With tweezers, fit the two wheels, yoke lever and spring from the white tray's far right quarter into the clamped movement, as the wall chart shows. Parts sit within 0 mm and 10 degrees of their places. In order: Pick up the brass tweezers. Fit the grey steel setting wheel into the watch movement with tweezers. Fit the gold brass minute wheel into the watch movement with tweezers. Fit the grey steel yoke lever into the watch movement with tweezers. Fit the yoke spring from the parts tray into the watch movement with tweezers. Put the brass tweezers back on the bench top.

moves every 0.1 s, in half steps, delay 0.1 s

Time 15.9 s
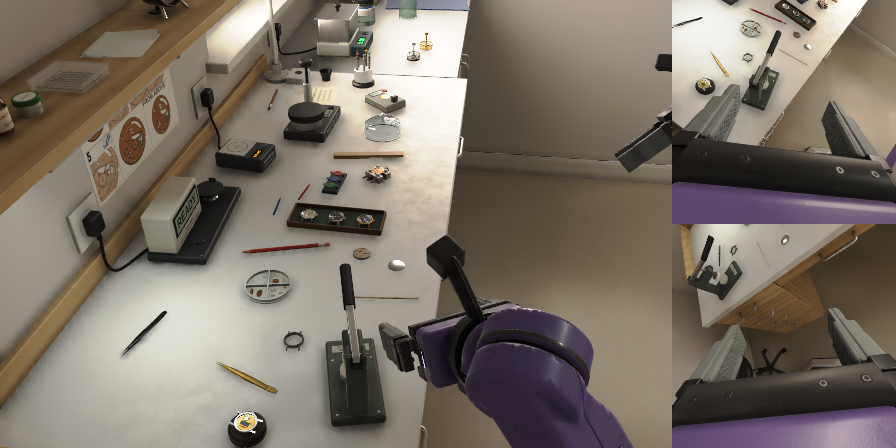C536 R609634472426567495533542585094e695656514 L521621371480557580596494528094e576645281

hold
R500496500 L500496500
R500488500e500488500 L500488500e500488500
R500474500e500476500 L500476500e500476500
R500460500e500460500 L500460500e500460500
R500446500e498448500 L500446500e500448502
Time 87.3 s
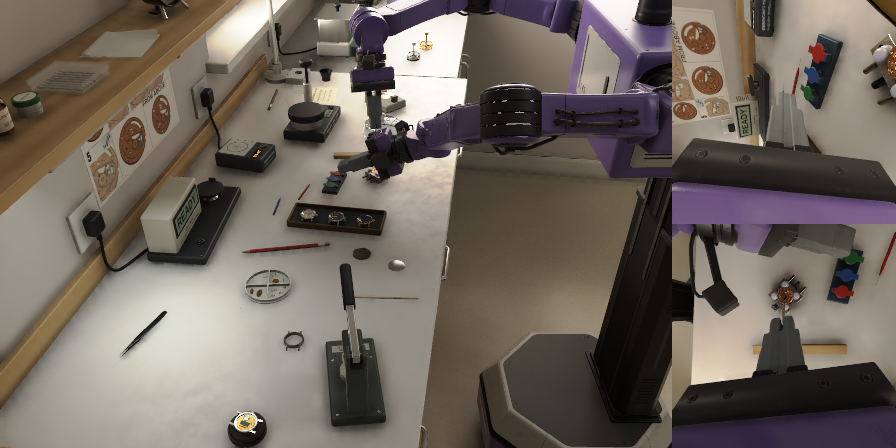C536 R513668575505591458401500489002e578615648 L493679551409539515536591482000e562613475

hold
hold
hold
R500500500500500500508
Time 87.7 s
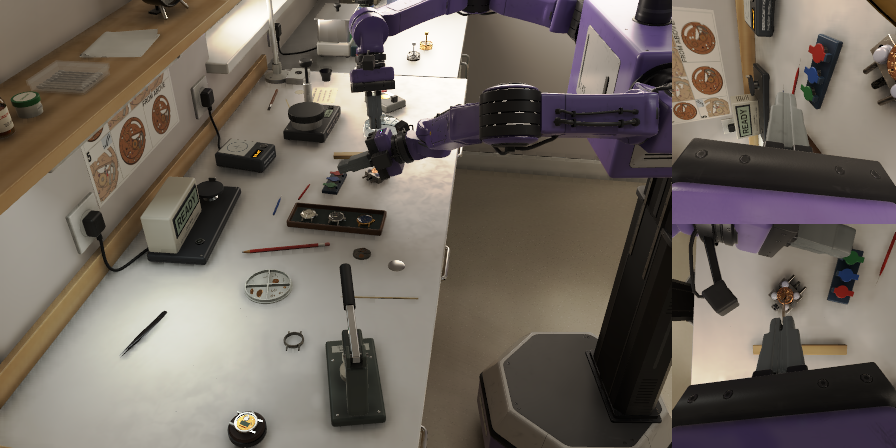C536 R513669575505591458401500489002e578615648 L493679551409539515536591482000e562613475

hold
hold
hold
hold
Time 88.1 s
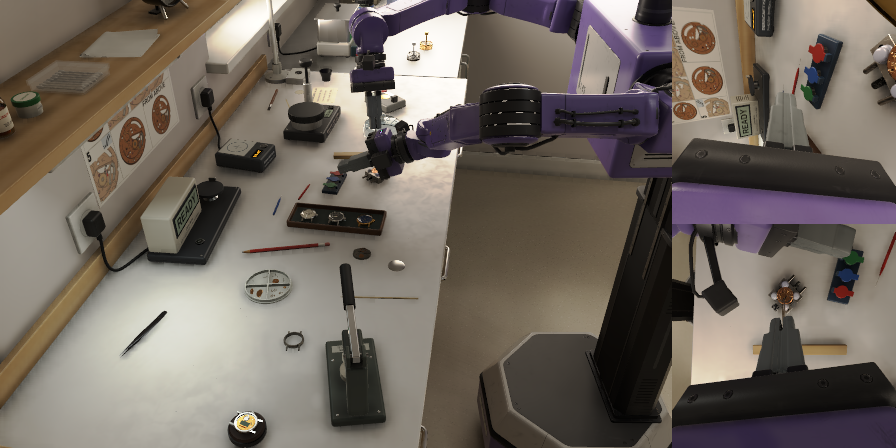C536 R513669575505591458401500489002e578615648 L493679551409539515536591482000e562613475

hold
hold
hold
hold
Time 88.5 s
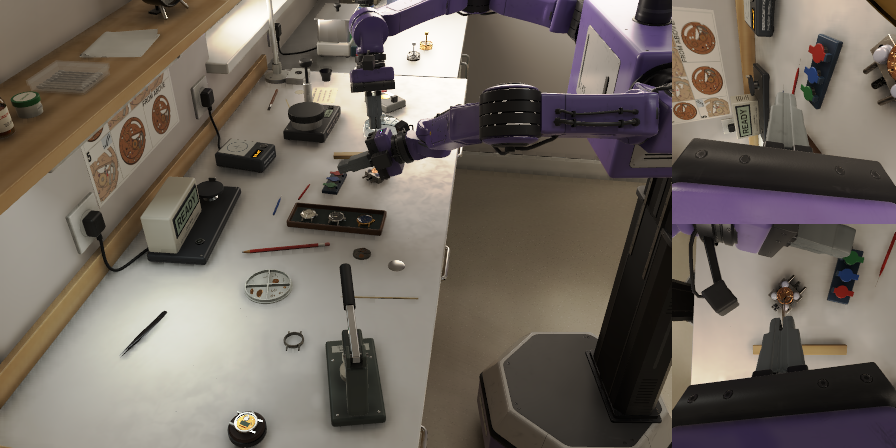C536 R513669575505591458401500489002e578615648 L493679551409539515536591482000e562613475

hold
hold
hold
hold
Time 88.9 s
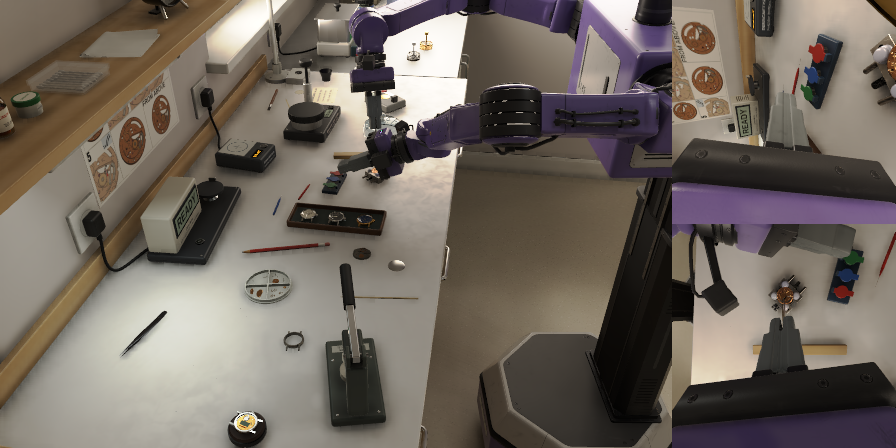C536 R513669575505591458401500489002e578615648 L493679551409539515536591482000e562613475

hold
R500496500
R500494500
R500490500
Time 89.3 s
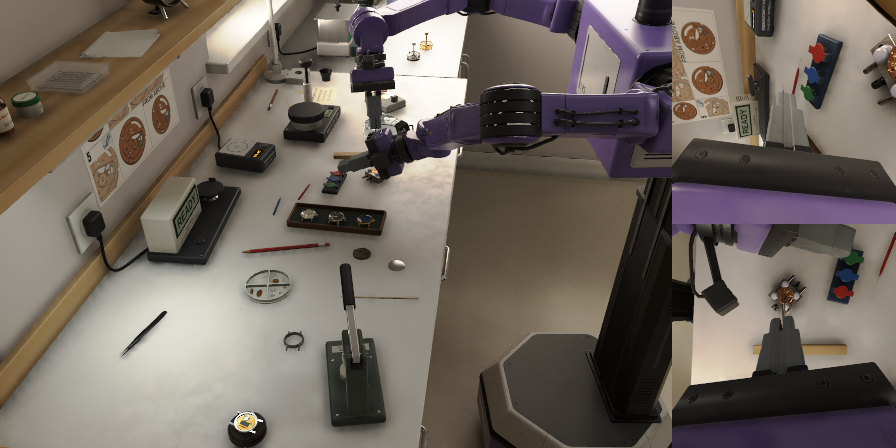C536 R513668575505591458401501489002e578615648 L493679551409539515536591482000e562613475

R500490500
hold
hold
hold
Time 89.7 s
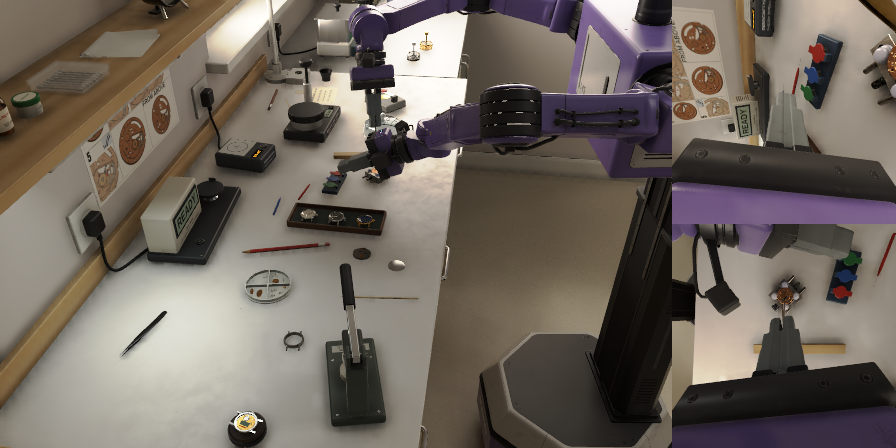C536 R513667575505591458401500489002e578614648 L493679551409539515536591482000e562613475

hold
R502484498500496500490 L502482492
R506470498502490502500 L503462484
R508450492502476502500 L513444477502496500500
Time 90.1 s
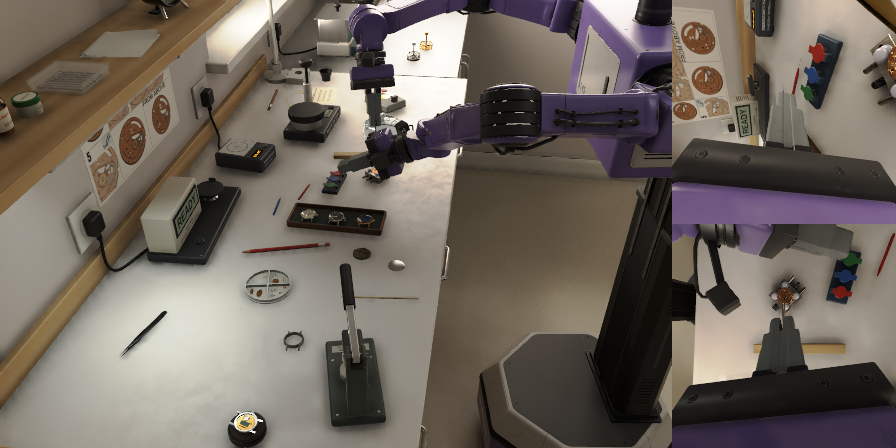C536 R513666575506591458401500488002e578613648 L493679551409539515536591482000e563612473

R507438486502466502500 L525436475504492500500
R507430482504456502500 L541432474506486500500
R507428480504452502500 L551428472506482502500e515450479
R509428480504452502500 L557428474506480502500
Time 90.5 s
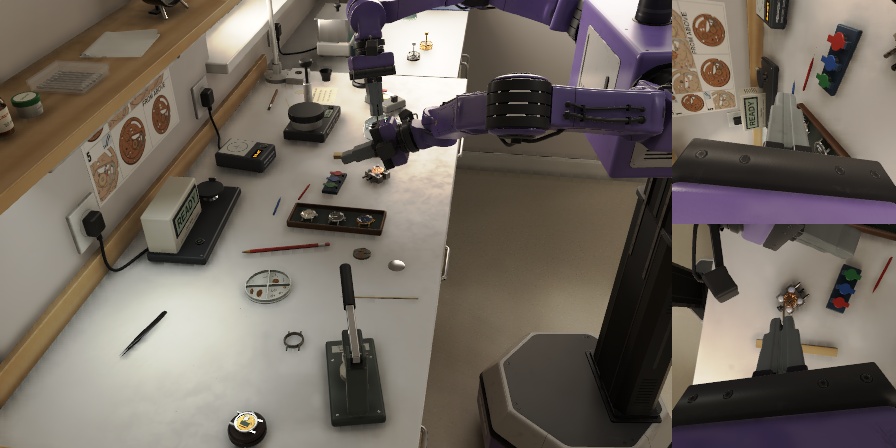C536 R514657573511591461404500471002e576608643 L497669547409539512537592485000e565604469

R509428478504452502500 L557430474506480502500
R511428476504452502500 L555432476506482502500
R511432476504454502500 L553438478506482500500
R507450482502466502500 L539456482
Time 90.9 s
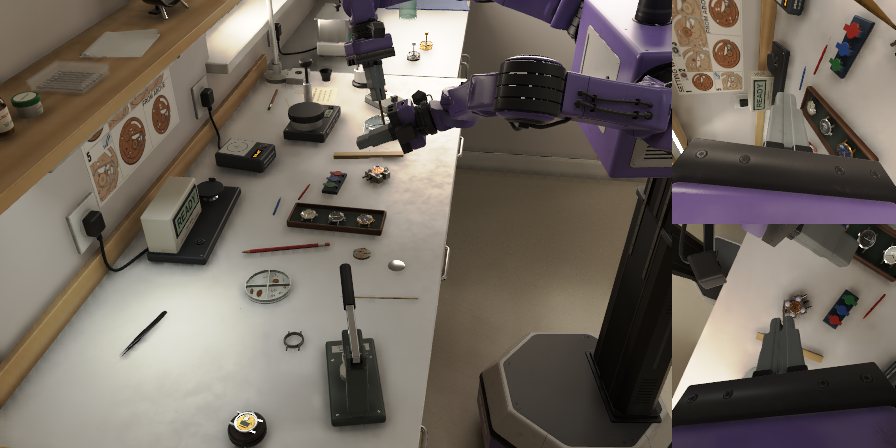C536 R516646570520592467415499447002e573601635 L505658543407538504537592492000e567597467

R506470490
L510490496
R500496500
hold
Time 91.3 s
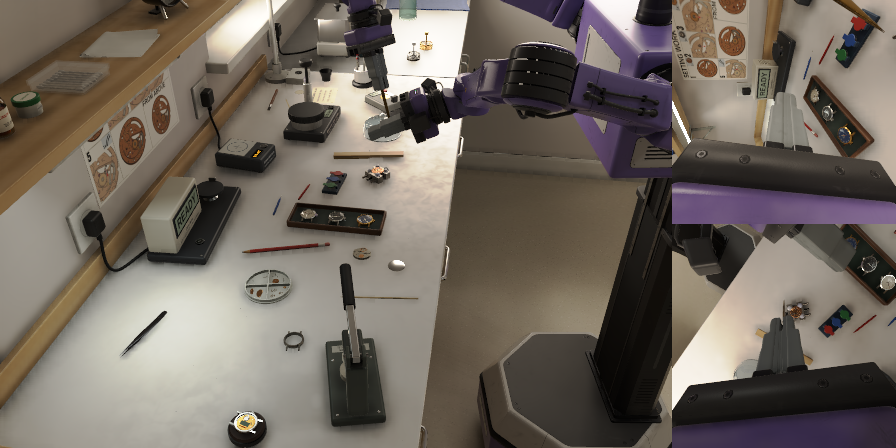C536 R517641568523593470422499438002e573599632 L509654541408538501538592495000e569594467

hold
B501500501
B505500508
B514500520
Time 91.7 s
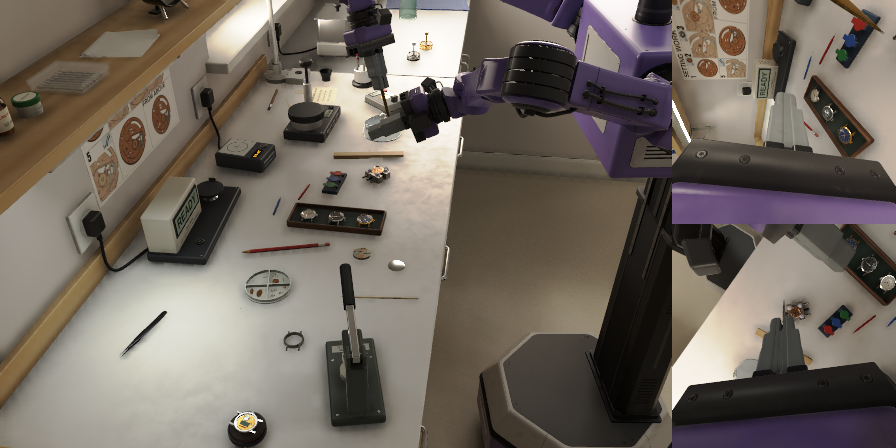C536 R517641568523593470422499438002e573599632 L509654541408538501538592495000e568594467

L496502498 B524501535
R492504494 L492504494 B534501548
L492506492 B542502560
B549503568
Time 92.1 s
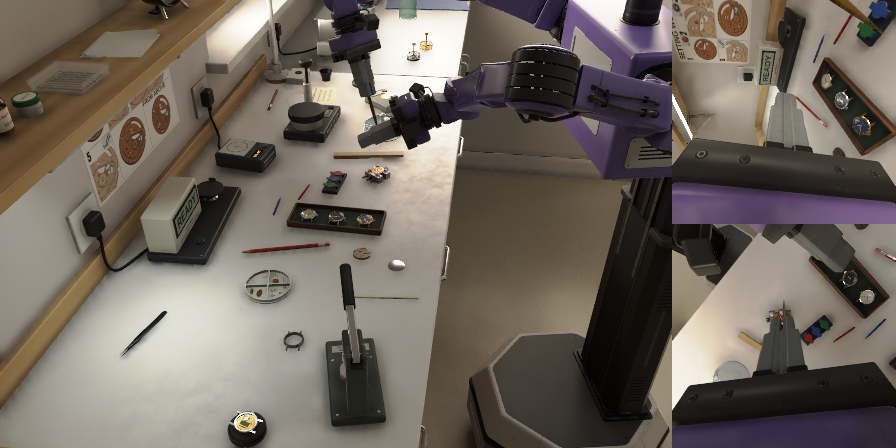C536 R507641556525593472427499431002e556599624 L502653529408538492538592498000e567594460

R500500494 B552504576
L502500496 B554504577
B554504576
B553504572
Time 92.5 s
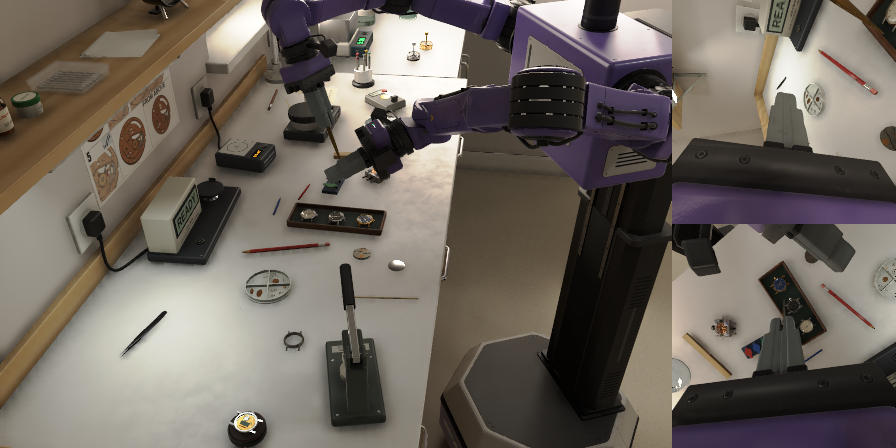C536 R484641518531593479446499416002e512599593 L486654490412538471538592508000e566594437

L500500500500498502500 B548503568
B542502558
B534502547
R504496506 L506496506500500500500 B524501535
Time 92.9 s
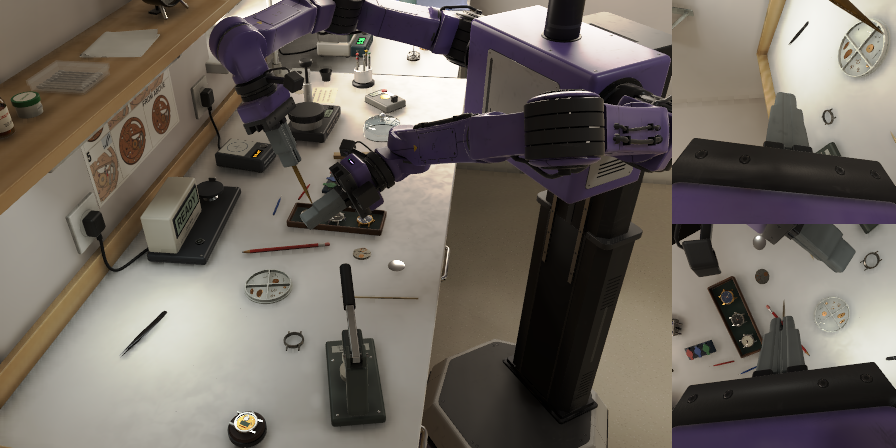C536 R472642485535593486462500407002e488599567 L479654459419538455535592515000e568594423

L504496506 B513501520
hold
R502496510 L502494508
hold
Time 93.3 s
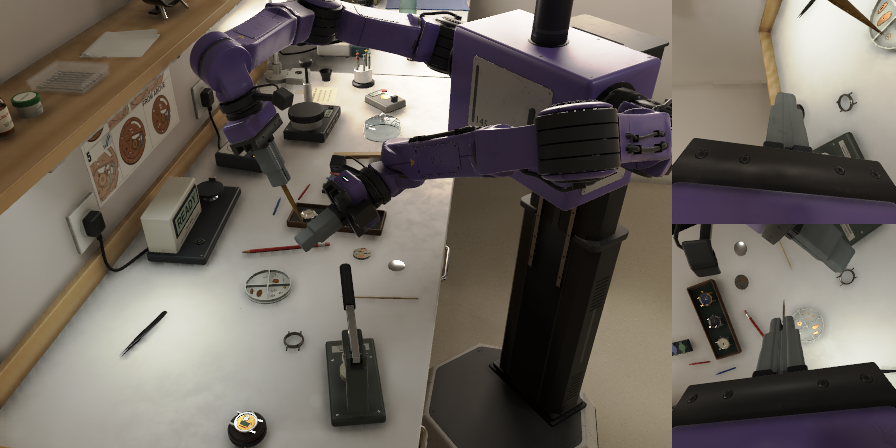C536 R471642476535593487467500406002e484599561 L479654450422538451534592517000e569594420

R500500502
hold
hold
hold
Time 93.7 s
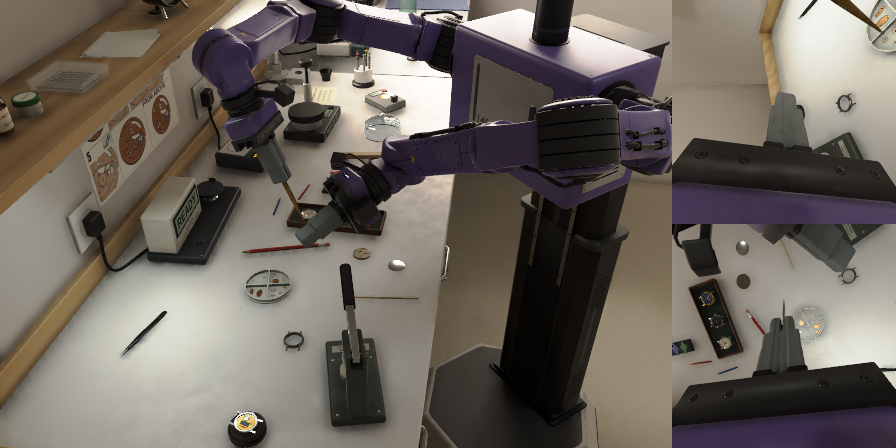C536 R471641477535593487467499406002e484599562 L479654451422538451535592517000e569594420

hold
hold
hold
hold
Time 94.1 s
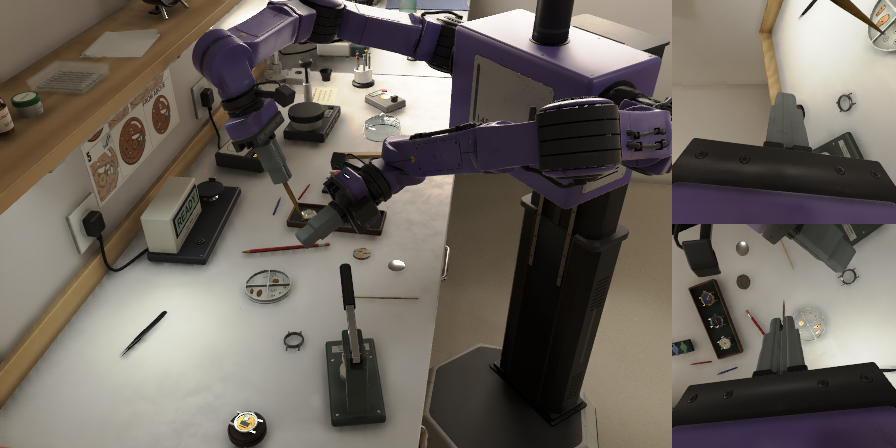C536 R471641478535593487467499406002e484599561 L479654451422538451534592516000e569594420

R488534490 L482516493
R477566481 L463530487
R467596473 L445544484
R461606468502500500500 L437550481
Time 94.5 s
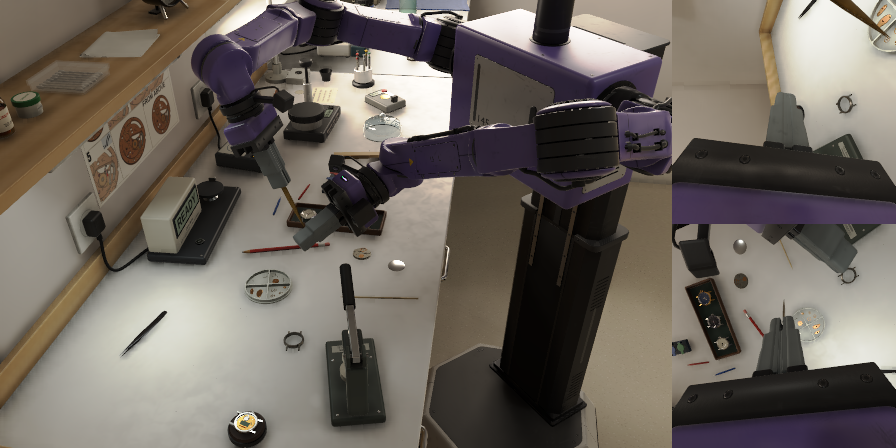C536 R470645477535593487467499406002e484600560 L477655450422538451534592517000e568595420

R463598471 L435552481
R465584481 L439552480
R468566491 L445552482
R468554499 L453550484
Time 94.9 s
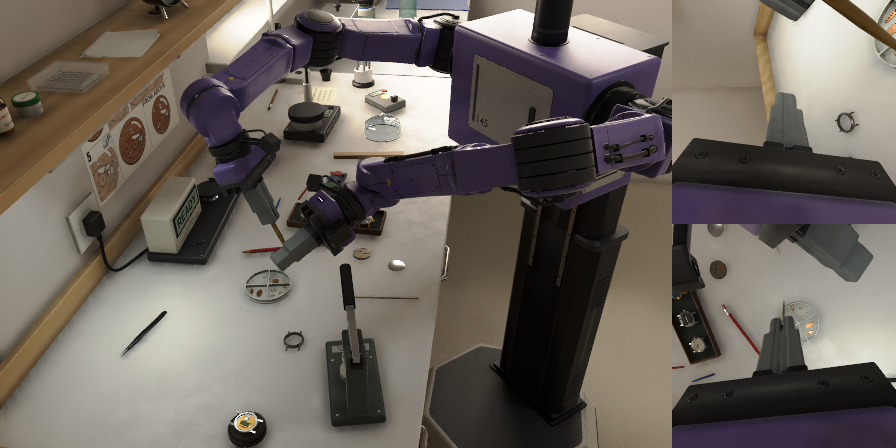C536 R464661472536593488467501406002e484609552 L466664446422538451535592517000e562604423

R468546503 L463550487
R468540505 L476550489
R478530505 L490550492
L500550496
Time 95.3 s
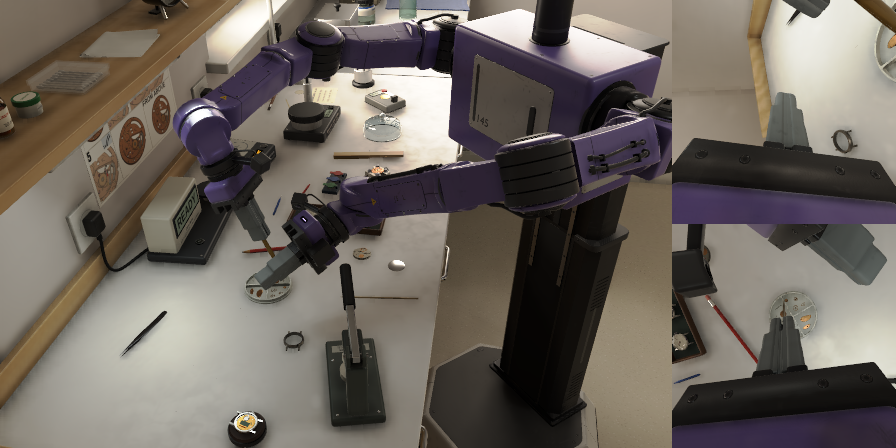C536 R459668472536593488467500406002e485613549 L460672444422538451534592517000e559610424

R496506502 L506548498
L510546500
L508534500
hold
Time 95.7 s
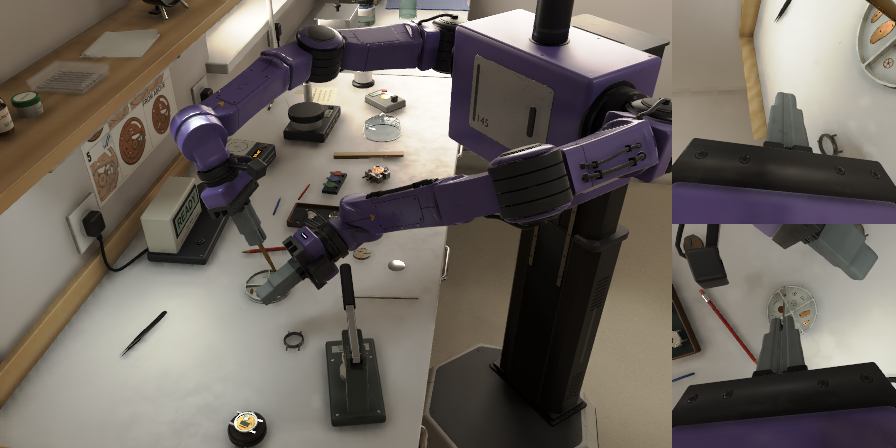C536 R458670473535593488467500406002e485613549 L461678444422538451534592517000e558613425

hold
hold
hold
hold
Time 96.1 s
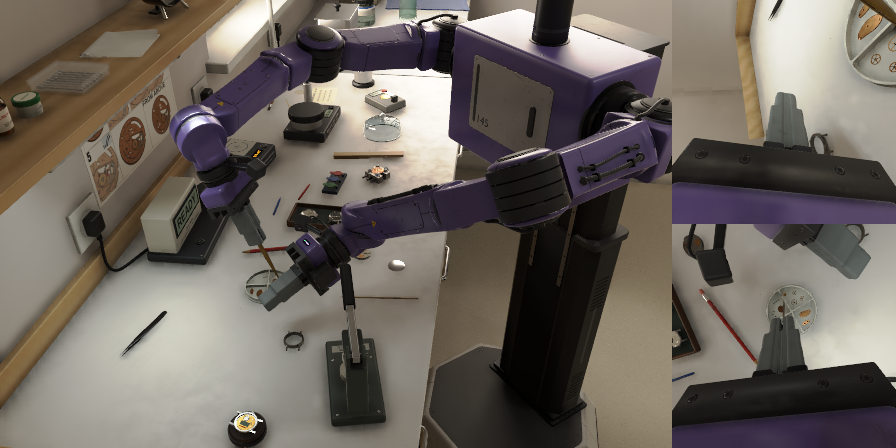C536 R458670473535593488467500406002e485613549 L462681444422538451534592517000e558614425

L500500500
hold
hold
R502500494500500500508
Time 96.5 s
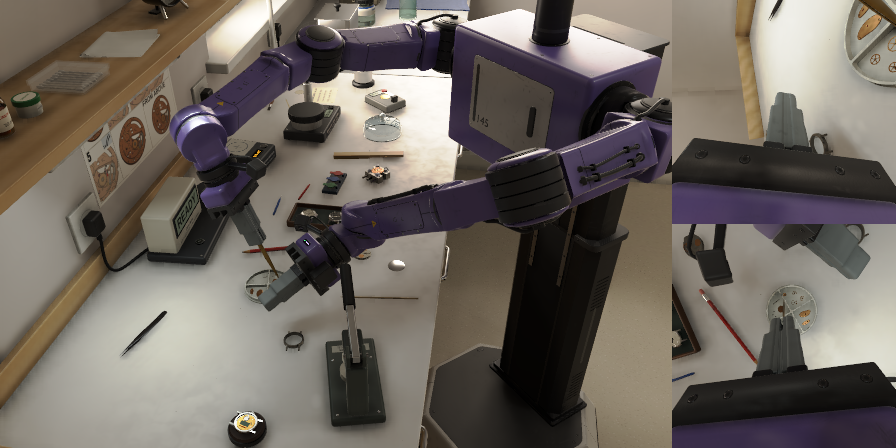C536 R458670473535593488467500406002e485613549 L462681444422538451534592517000e558614425

R506502490
R508508490
R510510494
R506510498
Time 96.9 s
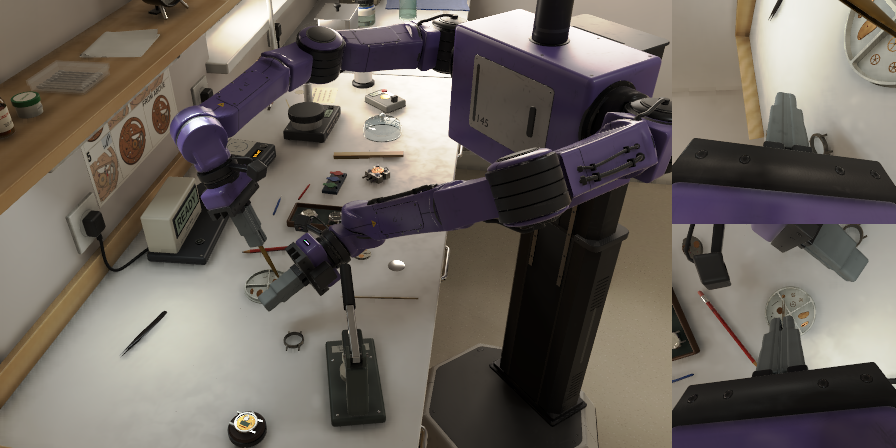C536 R458670471535593488467500406002e485614548 L462681444422538451534592517000e558614425

hold
hold
hold
hold
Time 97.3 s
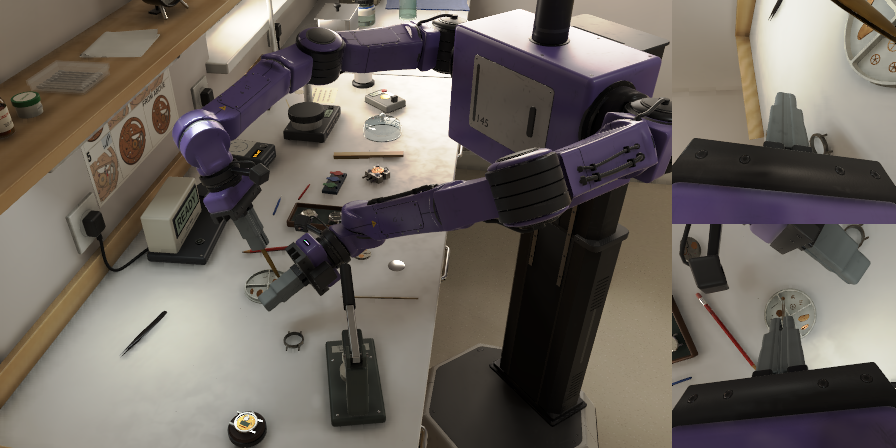C536 R459671471535593488467500406002e485614548 L462681444422538451534592516000e558614425

hold
hold
hold
hold
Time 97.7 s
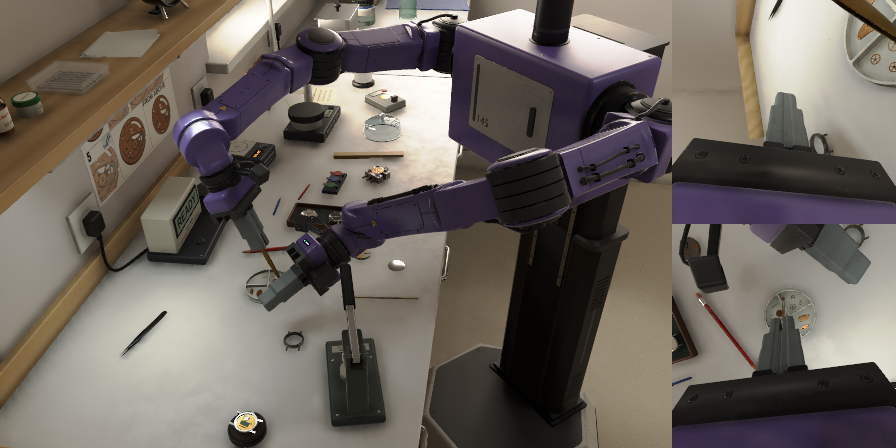C536 R459671471535593488467500406002e485614548 L462681444422538451534592517000e558614425

R502500500
hold
R502500502
hold
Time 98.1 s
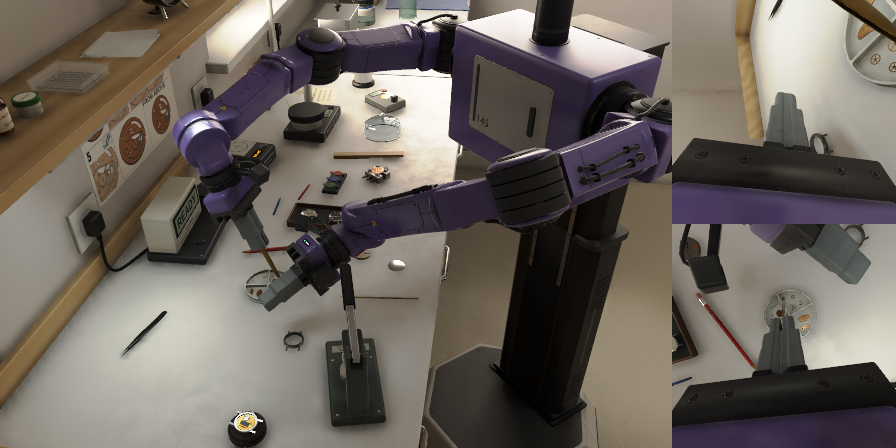C536 R459672471535593488467500406002e485614548 L462681444422538451534592517000e558614425

hold
hold
hold
hold
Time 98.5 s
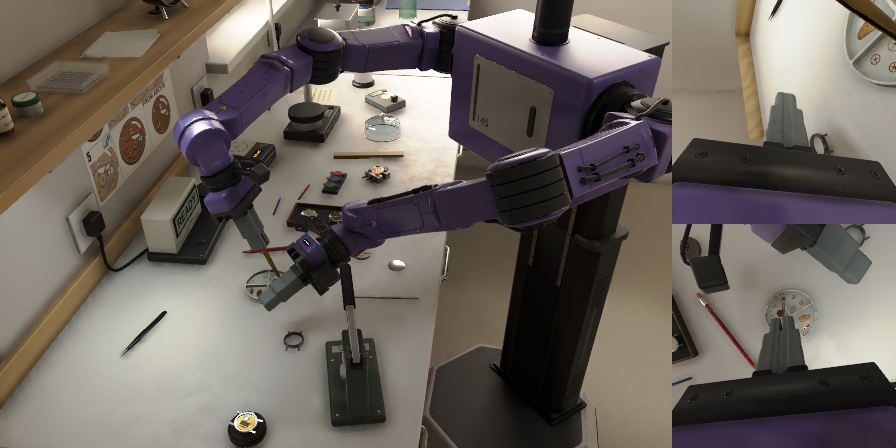C536 R459672471535593488467500406002e485614549 L462681444422538451534592517000e558614425

hold
hold
R500502500
hold
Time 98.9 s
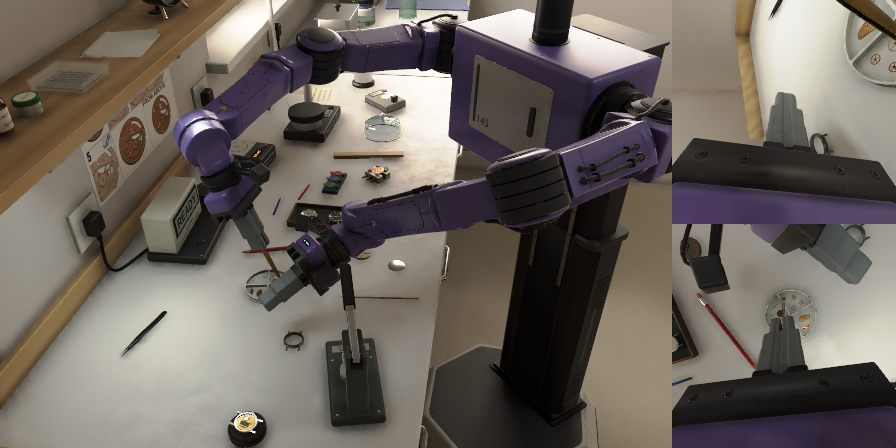C536 R459672471535593488467500406002e485614549 L462681444422538451534592517000e558614425

hold
hold
hold
hold
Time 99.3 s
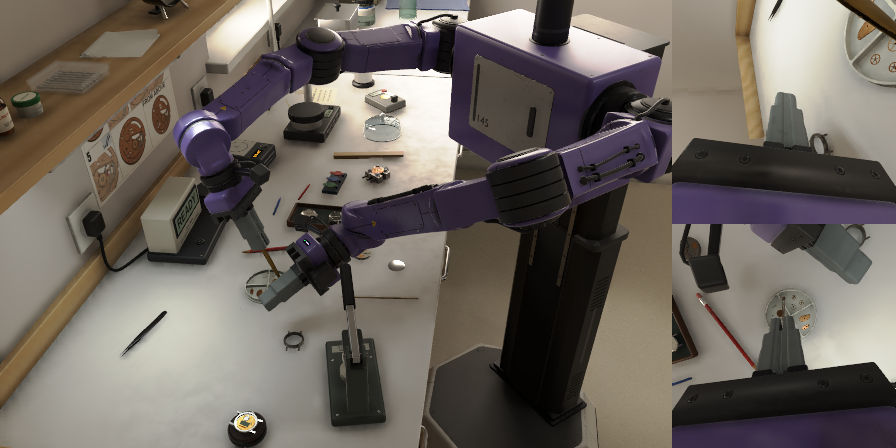C536 R459672472535593488467500406002e485614549 L462681444422538451534592517000e558614425

hold
hold
R500500500500500500490
hold
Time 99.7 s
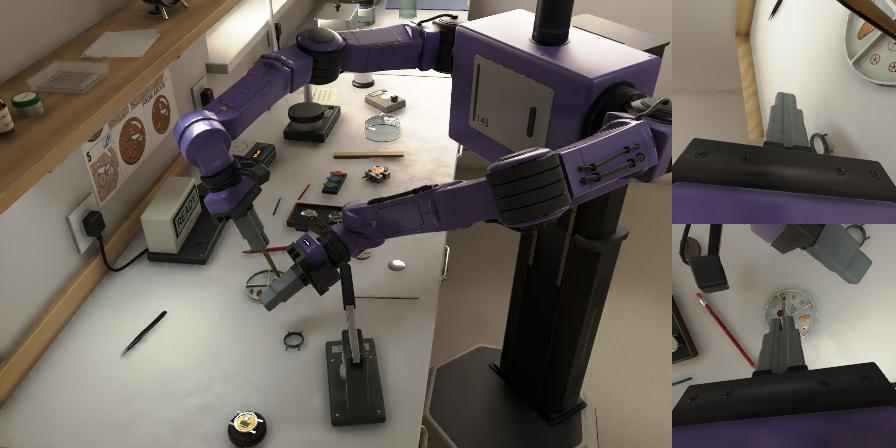C536 R459672472535593488467500406002e485614549 L462681444422538451534592517000e558614425

hold
hold
hold
hold
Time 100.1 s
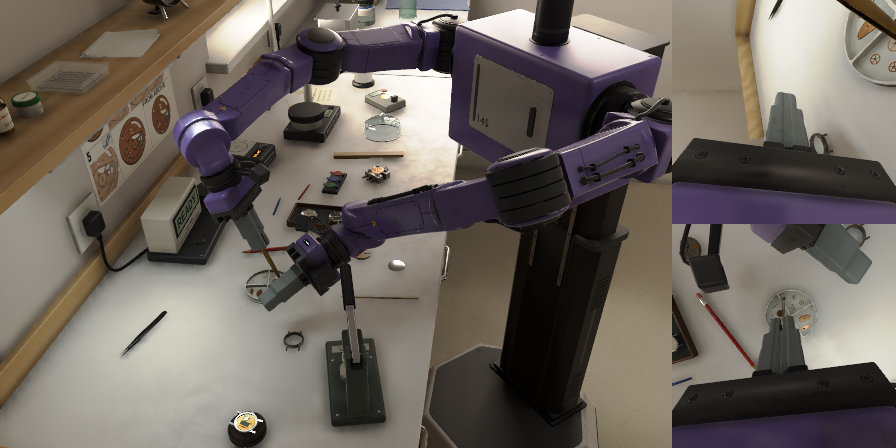C536 R459672471535593488467500406002e485614549 L462681444422538451534592517000e558614425

hold
hold
hold
hold
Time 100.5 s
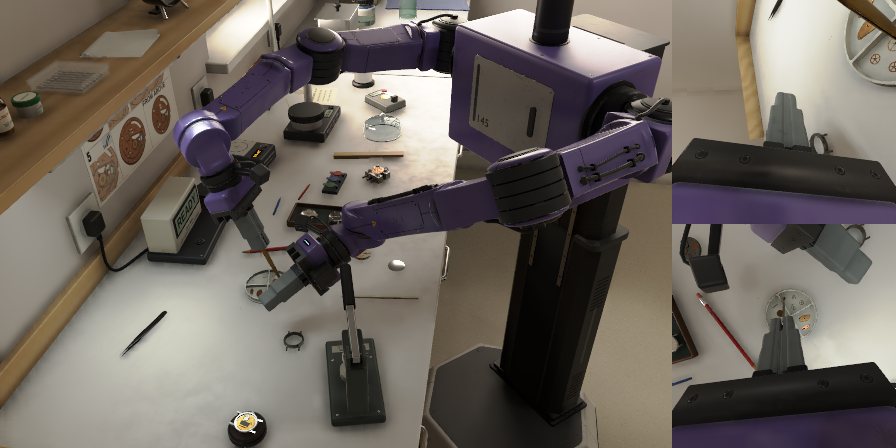C536 R459672472535593488467500406002e485614549 L462681444422538451534592517000e558614425

hold
R500498500
R500496500
hold
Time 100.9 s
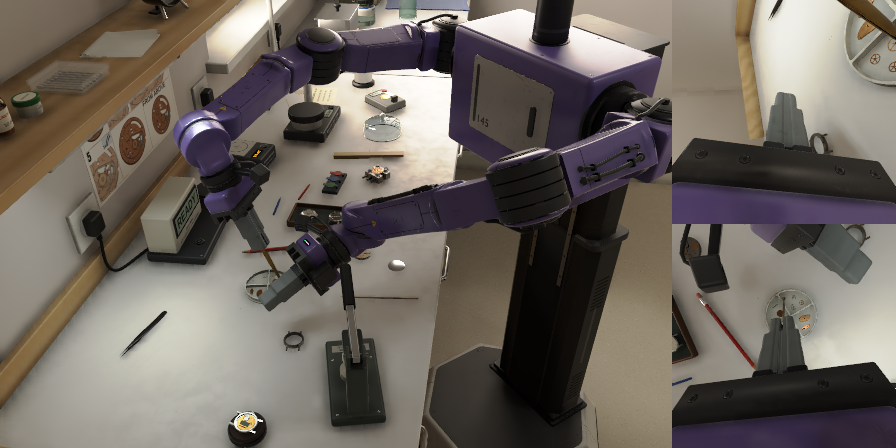C536 R459672472535593488467500406002e485614549 L462681444422538451534592517000e558614425

hold
hold
hold
hold
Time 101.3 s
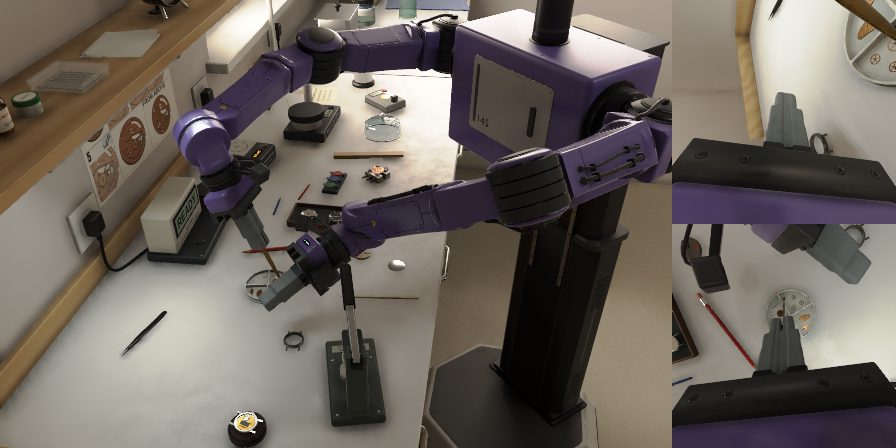C536 R459671471535593488467500406002e485614549 L462681444422538451534592517000e558614425

hold
hold
R500500500500500500509
R500502500
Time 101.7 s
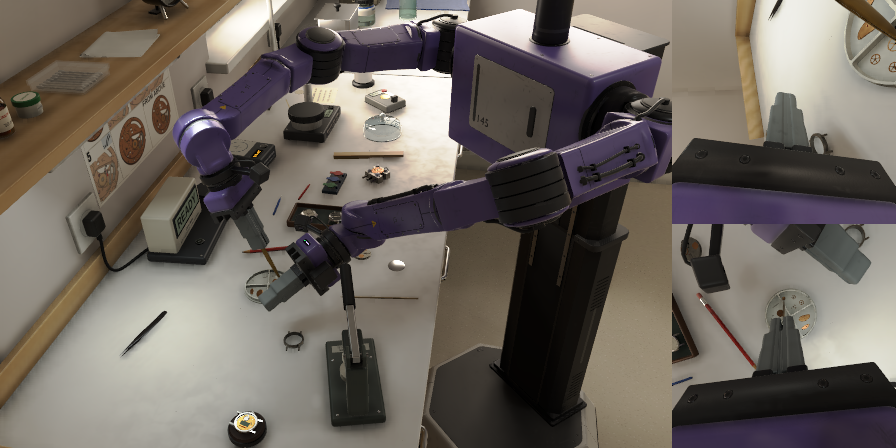C536 R459671471535593488467500406002e485614549 L462681444422538451534592517000e558614425

hold
hold
hold
hold
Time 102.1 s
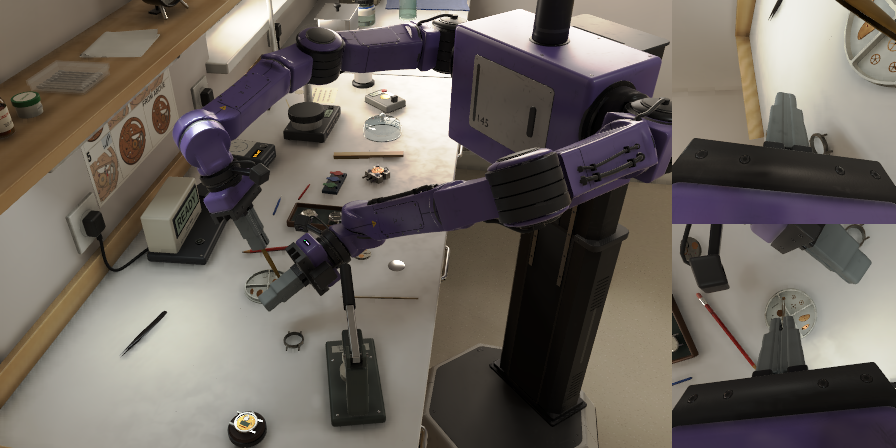C536 R459672471535593488467500406002e485614549 L462681444422538451534592517000e558614425

hold
hold
hold
hold
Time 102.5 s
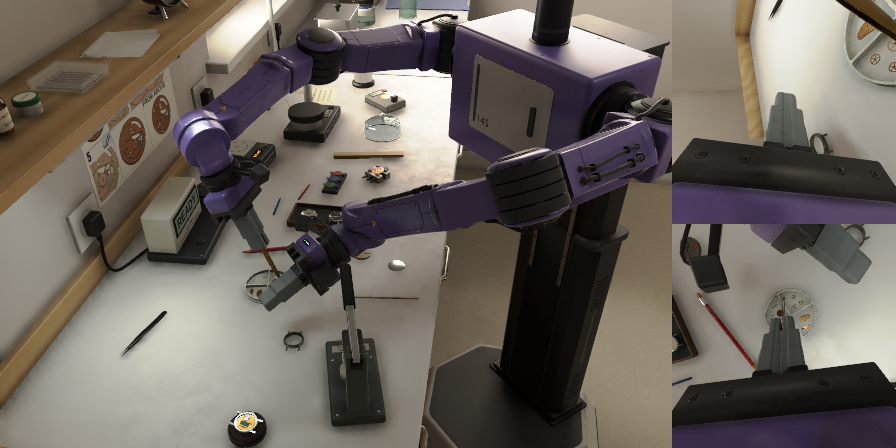C536 R459672471535593488467500406002e485614549 L462681444422538451534592517000e558614425

hold
hold
R500502500
hold
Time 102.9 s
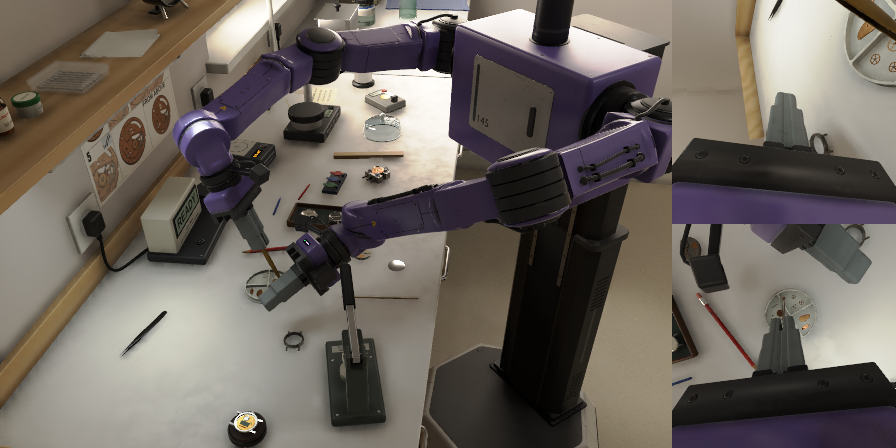C536 R459672471535593488467500406002e485614549 L462681444422538451534592517000e558614425

hold
hold
hold
hold
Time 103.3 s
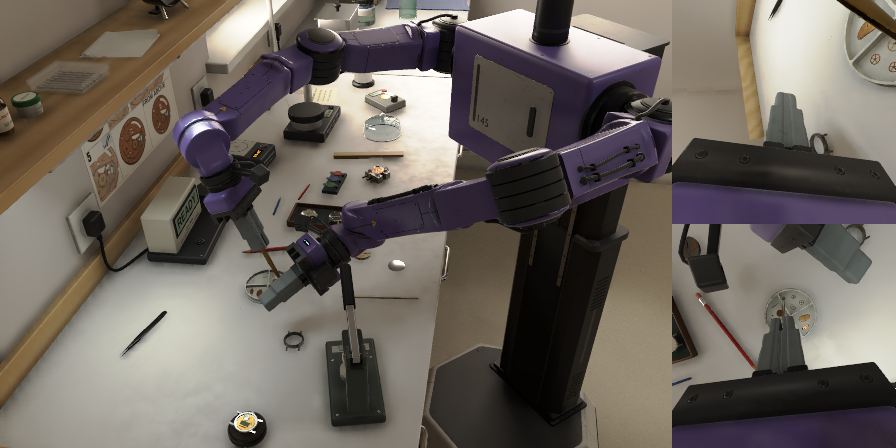C536 R459672471535593488467500406002e485614548 L462681444422538451534592517000e558614425

hold
hold
R500500500500500500490
hold
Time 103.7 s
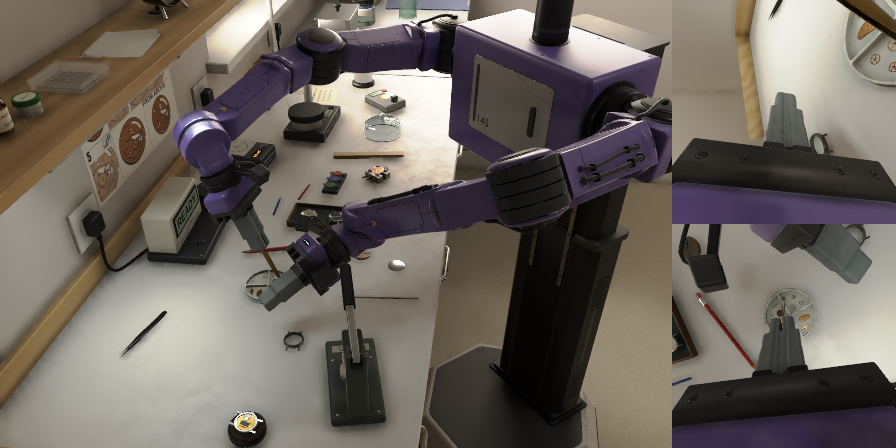C536 R459672471535593488467500406002e485614548 L462681444422538451534592517000e558614425

hold
hold
hold
hold
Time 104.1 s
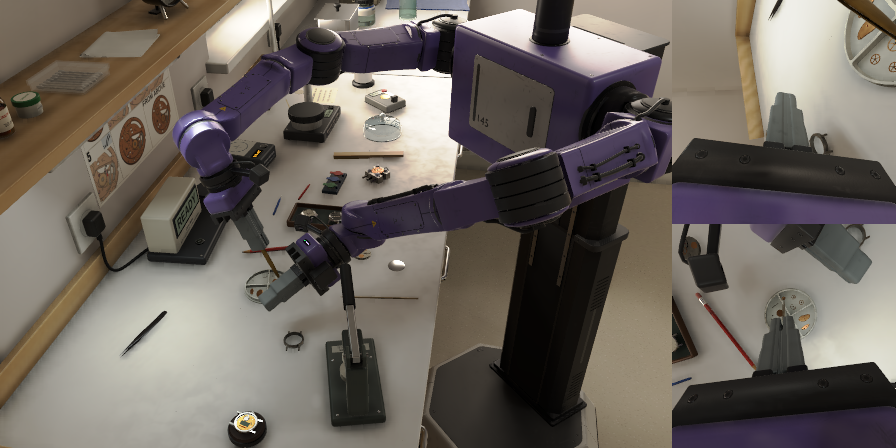C536 R459672471535593488467500406002e485614548 L462681444422538451534592517000e558614425

hold
hold
hold
hold
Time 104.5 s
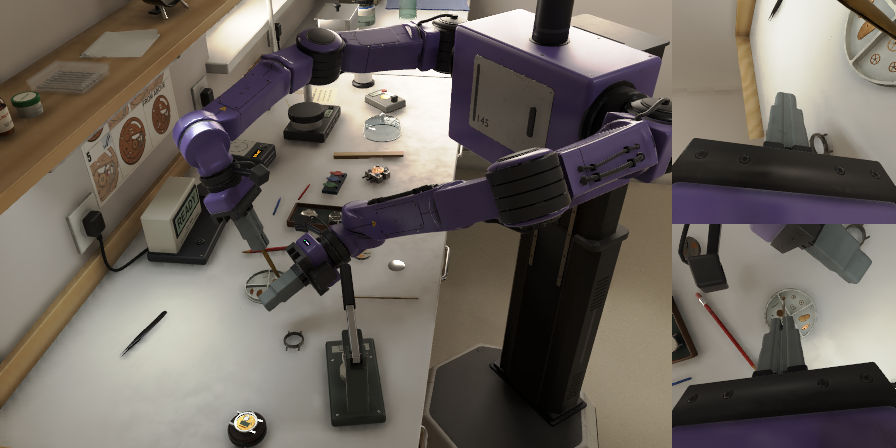C536 R459672471535593488467500406002e485614548 L462681444422538451534592517000e558614425

hold
R500498500
R500496500
hold
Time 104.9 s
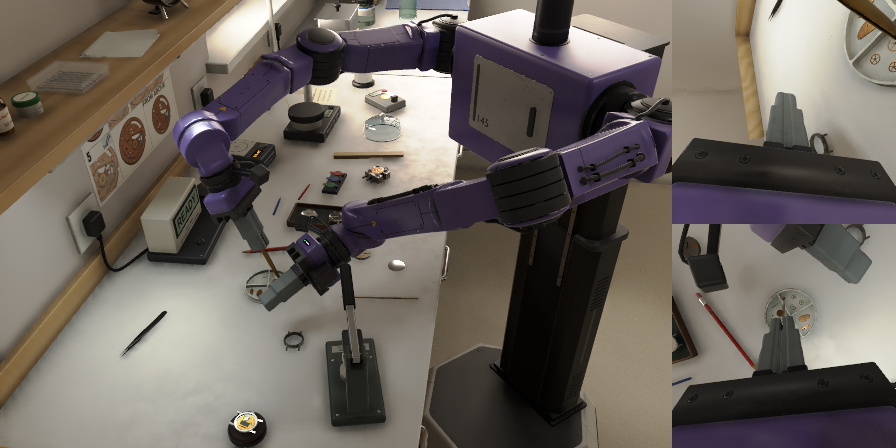C536 R459672471535593488467500406002e485614548 L462681444422538451534592517000e558614425

hold
hold
hold
hold
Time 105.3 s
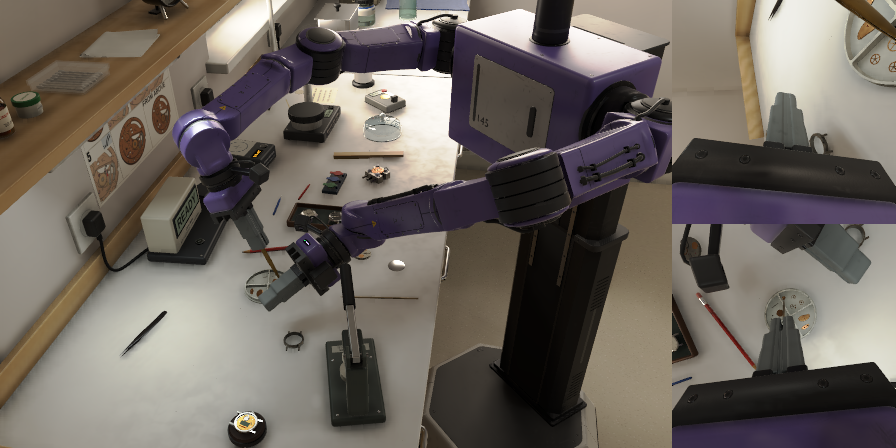C536 R459671471535593488467500406002e485614548 L462681444422538451534592517000e558614425

hold
hold
R498500498500500500509
R496500498
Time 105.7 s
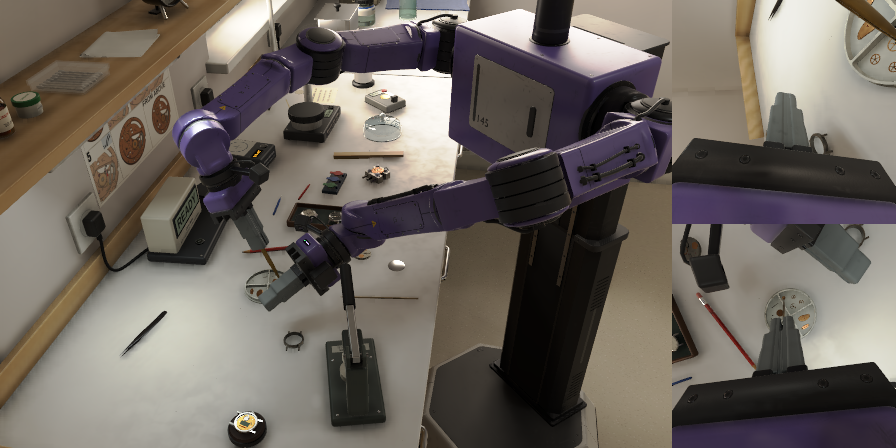C536 R459671471535593488467500406002e485614548 L462681444422538451534592517000e558614425

R496500498
hold
hold
hold
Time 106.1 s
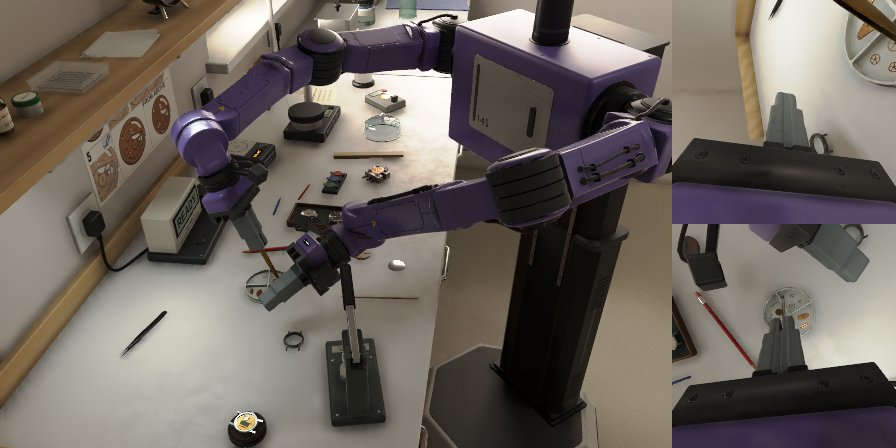C536 R458671471535593488467500406002e485614548 L462681444422538451534592517000e558614425

hold
hold
hold
R504500500
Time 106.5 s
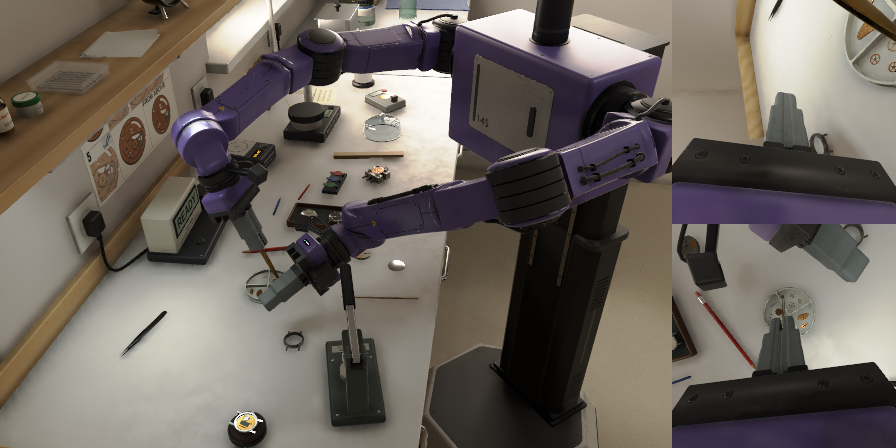C536 R458671471535593488467500406002e485614548 L462681444422538451534592517000e558614425

R506500500
R506500500498500500500
hold
hold
